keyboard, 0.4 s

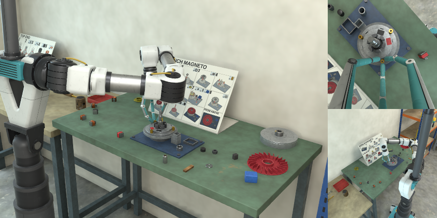R -34 722 1631, 10 97 -20, -92 17 36, 16, tips 0 -14 199, 12 7 199, -12 8 199. Base. Camera 791, 0 38 92, 100 -1 0

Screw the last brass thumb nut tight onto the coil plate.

> a1 r1 k5 q46 j10
